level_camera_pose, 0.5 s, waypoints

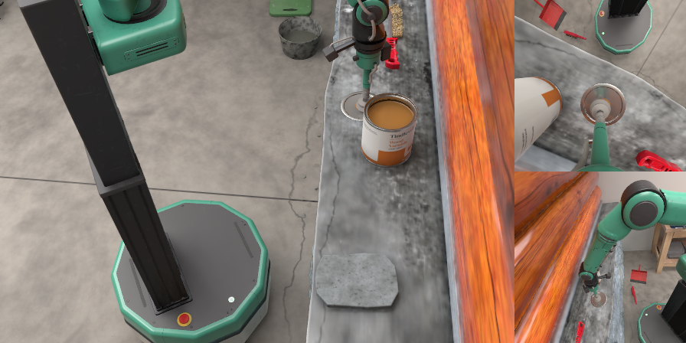R 194 906 913, 5 100 -1, -39 3 92, 0. Camera 1907, -5 78 63, 100 7 0
R548726478505600499461503592000

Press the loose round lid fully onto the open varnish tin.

R547723478505600499461503592000
